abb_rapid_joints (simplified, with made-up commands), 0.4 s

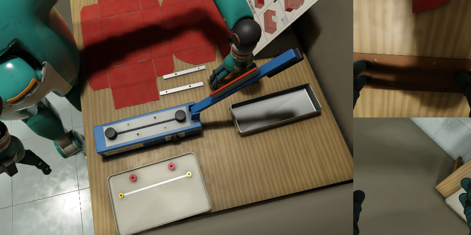R joints 121 41 -83 110 101 -107 -18, 391 -91 285, 20 -43 -88, -27 84 -48, 126, tips 0 -75 146, 12 74 147, -12 74 147. L joints 27 89 -36 89 -90 69 75, 379 552 16, 1 0 -100, 37 93 0, 125, tips 0 71 145, 12 -70 146, -12 -72 146. Torso joints 473. Base. Camera 643 172 829, -30 17 -94, 58 81 -5
T_ROB_R: MoveAbsJ [121.0,41.1,-83.0,110.2,101.4,-106.9,-17.6], v10, fine, tool0;
T_ROB_R: g_MoveTo 126.1;
T_ROB_R: Set_thumb [0.0,-74.9,145.6];
T_ROB_R: Set_index [11.5,73.6,146.7];
T_ROB_R: Set_middle [-11.5,73.6,146.7];
T_ROB_L: MoveAbsJ [27.1,88.9,-36.0,88.6,-90.2,68.7,75.3], v10, fine, tool0;
T_ROB_L: g_MoveTo 124.9;
T_ROB_L: Set_thumb [0.0,71.0,145.2];
T_ROB_L: Set_index [11.5,-70.0,145.7];
T_ROB_L: Set_middle [-11.5,-71.9,146.1];
Set_torso [473.4];
Set_base [0.0,0.0,0.0];

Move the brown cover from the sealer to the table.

T_ROB_L: MoveAbsJ [27.2,89.2,-35.8,88.7,-89.8,68.9,75.2], v10, fine, tool0;
T_ROB_L: g_MoveTo 117.2;
T_ROB_L: Set_thumb [0.0,67.7,146.1];
T_ROB_L: Set_index [11.5,-65.6,146.7];
T_ROB_L: Set_middle [-11.5,-67.9,147.1];
Set_base [-0.1,0.0,0.0];
